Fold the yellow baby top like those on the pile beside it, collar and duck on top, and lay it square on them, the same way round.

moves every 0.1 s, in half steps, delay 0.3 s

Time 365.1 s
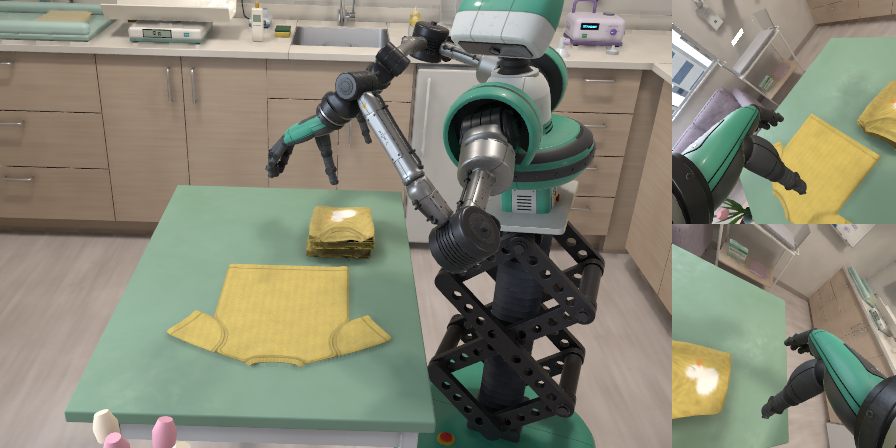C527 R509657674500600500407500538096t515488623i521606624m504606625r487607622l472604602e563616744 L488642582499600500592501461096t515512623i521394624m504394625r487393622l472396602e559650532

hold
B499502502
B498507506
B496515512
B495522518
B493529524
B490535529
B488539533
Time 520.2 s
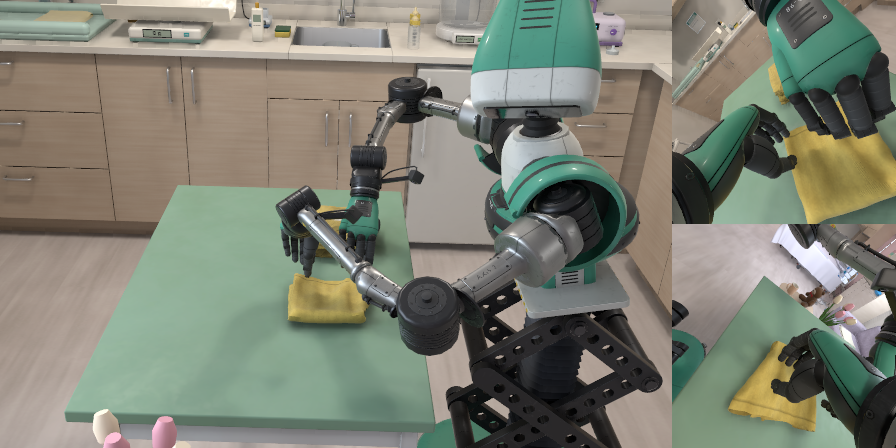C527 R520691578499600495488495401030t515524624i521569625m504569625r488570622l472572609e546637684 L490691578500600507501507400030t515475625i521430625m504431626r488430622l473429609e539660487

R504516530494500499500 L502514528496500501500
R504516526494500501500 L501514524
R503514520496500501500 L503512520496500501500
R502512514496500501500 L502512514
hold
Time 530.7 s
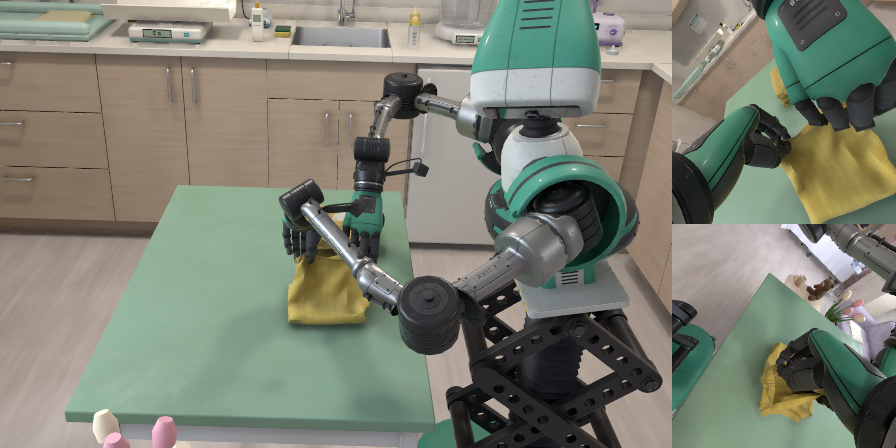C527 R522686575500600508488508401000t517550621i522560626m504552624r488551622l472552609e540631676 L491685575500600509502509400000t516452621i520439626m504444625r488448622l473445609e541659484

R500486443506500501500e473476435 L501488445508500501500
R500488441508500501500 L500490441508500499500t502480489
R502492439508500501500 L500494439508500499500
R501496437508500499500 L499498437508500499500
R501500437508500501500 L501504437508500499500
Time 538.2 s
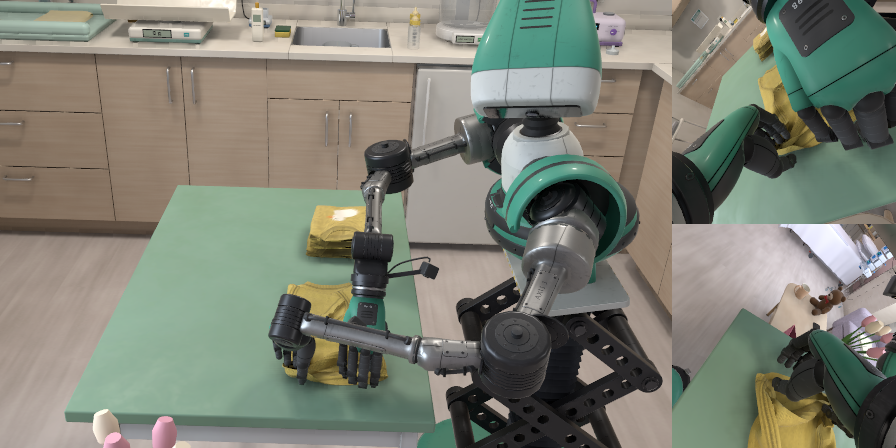C527 R521706508500600504488504401028t514525625i521568625m504568626r487569622l472571609e531652614 L489705510500600504502504400029t515475625i521431625m504431625r488431622l473429609e566657461

R502502467 L502502467
R502500467 L502500467
R502498469 L500498470
R502496473500502500500 L500496474
R502490484498508500500e502486488 L500494484
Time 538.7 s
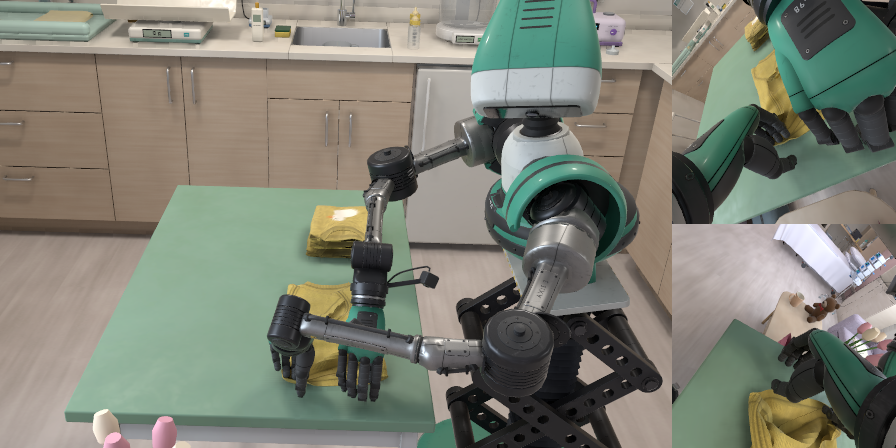C527 R521706500501600500489500401030t514524625i521569625m504569626r487570622l472572609e534654608 L489706502500600500502500400030t515476624i521431625m504431626r488430622l473429609e567656460

R501482494498514502500 L499490494
R500476500498520502500 L500486498
R502472502496524503500 L500484498
R505470503496526503500 L498482498
R509472505498528500500 L496482501
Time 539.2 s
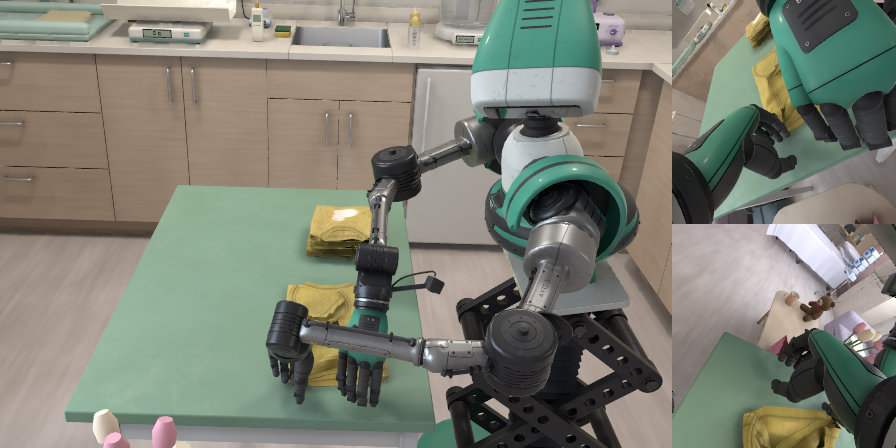C527 R521704496500600499481499402030t514524625i521569625m504569626r487570622l472572609e534651604 L489704498500600500502500400030t515476624i521431625m504431626r488430622l473429609e567655460

R511472509498532500500 L494480501
R512472513498534502500 L492480501
R512476516498534502500 L490478501
R515478520498534502500 L488480504
R517480522498534502500e495484505 L488480504
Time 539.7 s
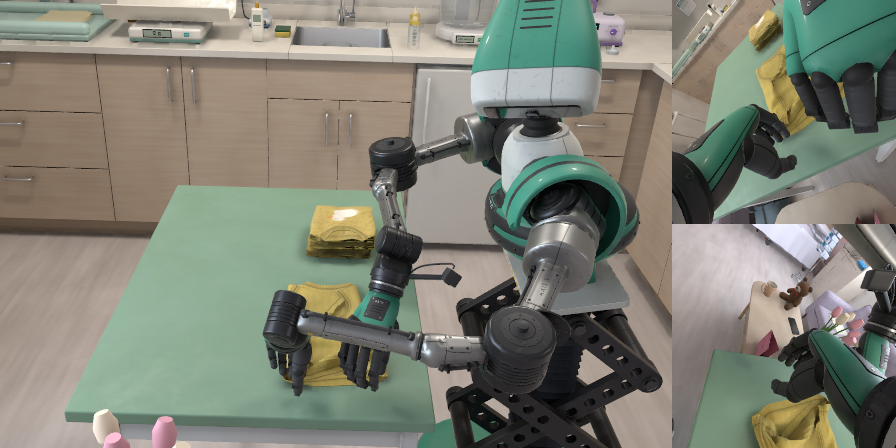C527 R523697498498600497456496410030t514524625i521569625m504569626r487570622l472572609e533647606 L488700498500600500502500400030t515476624i521431625m504431626r488430622l473429609e566655460

R516484526498536502500e496484503 L487480506e484492504
R514490528498536502500 L485482506
R514492528498534500500 L483482506
R514496530498532500500 L483484508
R512498529498530502500 L483484508
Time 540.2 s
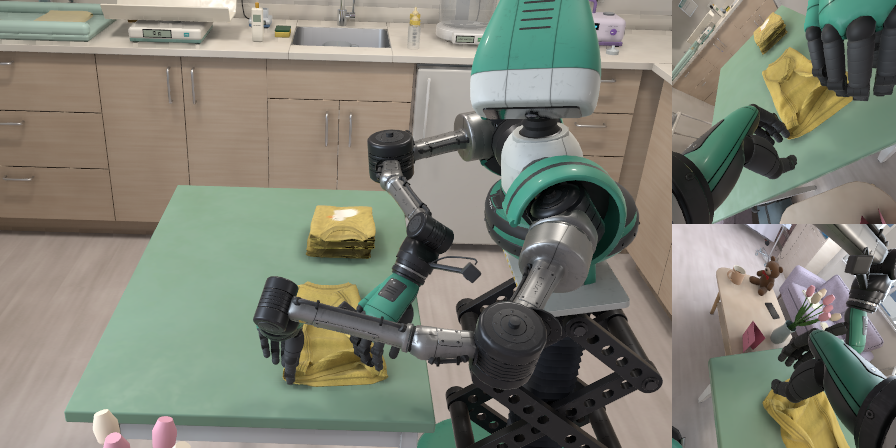C527 R527691504494600495427493432030t514524625i521569625m504569626r487570622l472572609e531643608 L484694499500600500502500400030t515476624i521431625m504431626r488430622l473429609e562653462

R508502527500526502500e502514500 L483486508
R508502527500524500500e504526499 L485488508
R505504524500522500500e504524501 L485490506
R505502520500518502500 L487492506
R503502510500510502500
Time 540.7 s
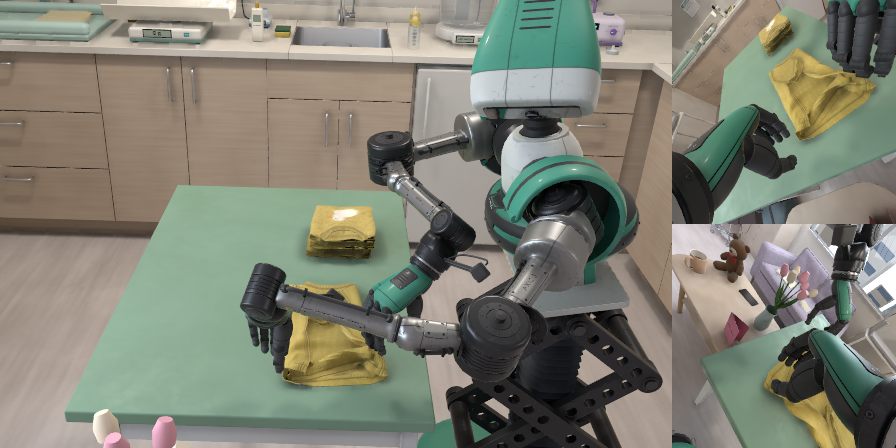C527 R529691511492600495413490451030t514524625i521569625m504569626r487570622l472572609e531645609 L480691501500600500502500400030t515476624i521431625m504431626r488430622l473429609e558653464

hold
R500500500
hold
R500498502500498500500t501499500i500501500m500502500r500502500l500502500
R494496503502486502500t501498500i500502500
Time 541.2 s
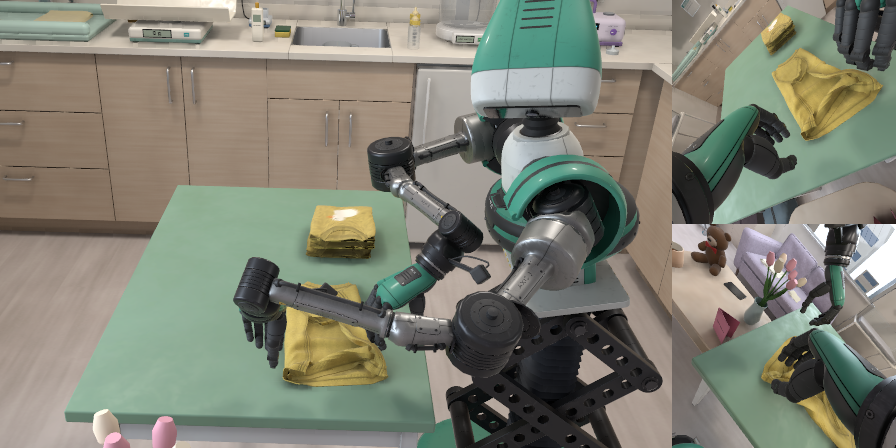C527 R530691514490599496408489461030t514524625i521569625m504569626r487570622l472572609e532648609 L478689502500600500502500400030t515476624i521431625m504431626r488430622l473429609e555653466

R488494504503474504500
R484492504503468506500
R483492506505468505500
R479492507505468505500
R477492507503468506500
R475494509503468506500
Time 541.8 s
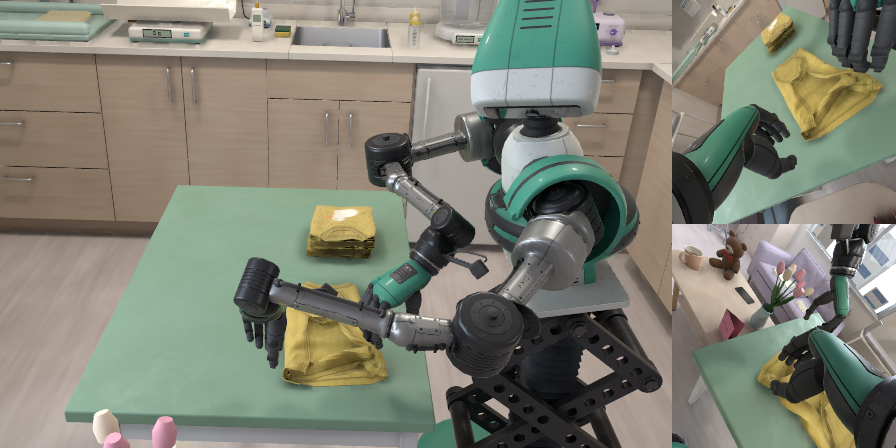C527 R527690515488599496418488444034t515523625i521571625m504571626r487572622l472574609e530646615 L478689502500600500502500400030t515476624i521431625m504431626r488430622l473429609e555653466

R471496512505468505500e489484540
R469498512505468505500
R469500512505468505500 L500498500
R471504512503468504500
R471506512503468504500
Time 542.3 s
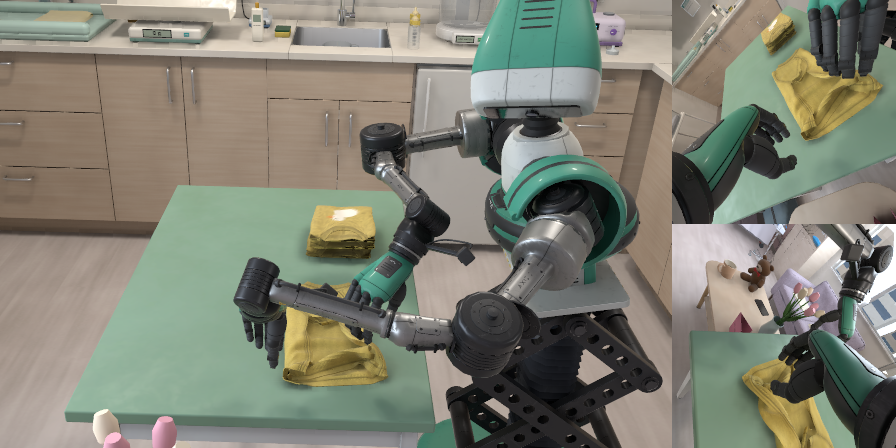C527 R521689517485599497436487424034t515522625i521571625m504571626r487572622l472574609e528644622 L478689502500600500502500400030t515476624i521431625m504431626r488430622l473429609e555653466

R473510512505468505500
R475514511505470505500
R479518511503470506500
R481520511503468506500
R483522508505468505500e499496510
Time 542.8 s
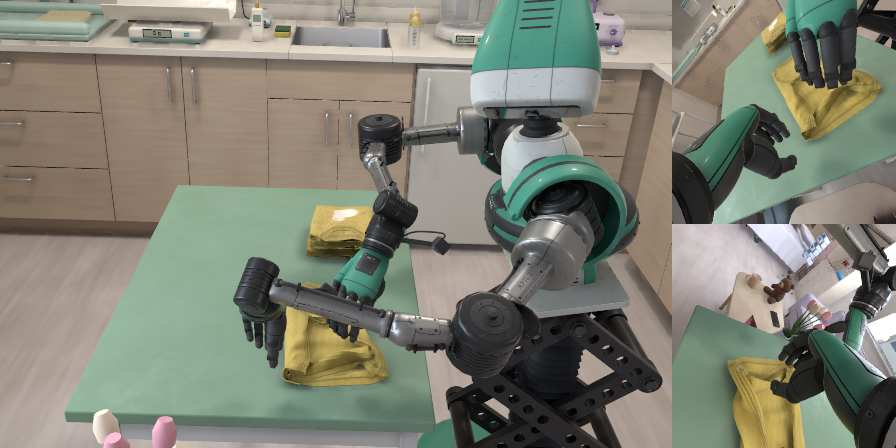C527 R513691521481598496465489407034t515522625i521571625m504571626r487572622l472574609e527642631 L478689502500600500502500400030t515476624i521431625m504431626r488430622l473429609e555653466

R485522508505468505500e499496506
R489524506505468505500
R491526505505468505500
R495524505505468505500
R497524506503470506500
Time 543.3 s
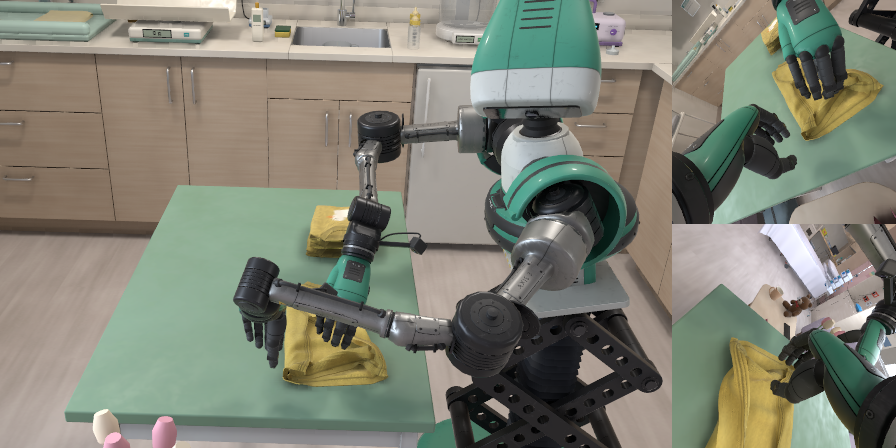C527 R508697523478597494494492400034t515522625i521571625m504571626r487572622l472574609e527643634 L478689502500600500502500400030t515476624i521431625m504431626r488430622l473429609e555653466

R499522504503480504500
R499522504
R500518502
R500516502
R500514502
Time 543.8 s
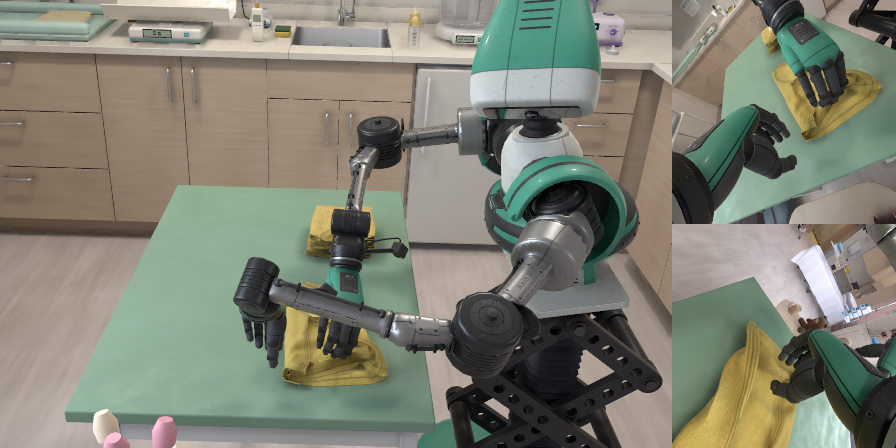C527 R507703524476597491517495402034t515522625i521571625m504571626r487572622l472574609e527646634 L478689502500600500502500400030t515476624i521431625m504431626r488430622l473429609e555653466

R501512504
R500508502
hold
hold
hold
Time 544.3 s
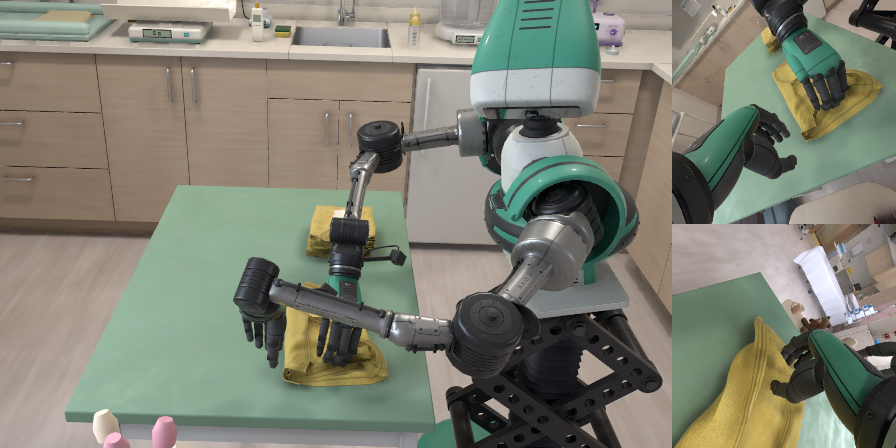C527 R507707525476597491518496402034t515522625i521571625m504571626r487572622l472574609e527648634 L478689502500600500502500400030t515476624i521431625m504431626r488430622l473429609e555653466

R500500500
R500502500t500498500i500502500m500502500r500502500l501502500
hold
R501500496
Rt500497500i500503500m500503500r500503500l500503500
R501498496t500498500i500501500m500502500r500502500l500502500
R501498496t500496500i500504500m500504500r500504500l500504500
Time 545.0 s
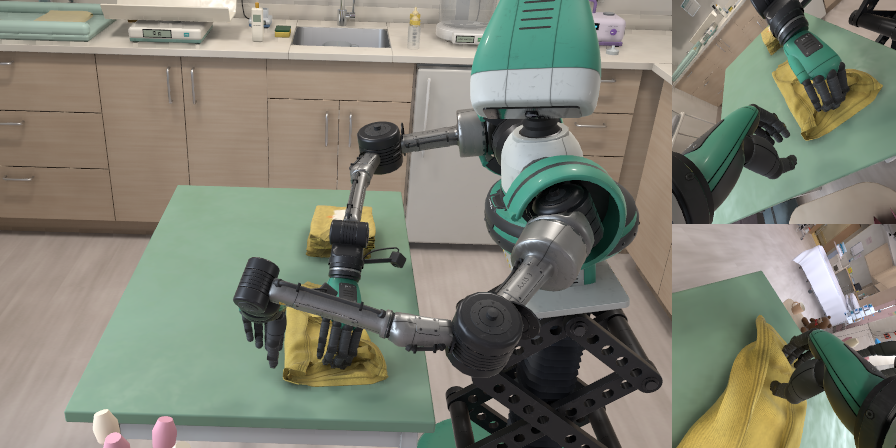C527 R507708525476597491518496402037t515521625i521573625m504573626r487573622l473575609e527649634 L478689502500600500502500400030t515476624i521431625m504431626r488430622l473429609e555653466

R501500494502500500500t500498500i500501500m500501500r500501500l500501500e499490492
R501500494t500495500i500505500m500504500r500505500l500505500e499490490
R501498494t500498500i500501500m500501500r500502500l500501500e501496494
R503500495t500495500i500505500m500505500r500505500l500505500
R501500496t500498500i500501500m500502500r500501500l500501500
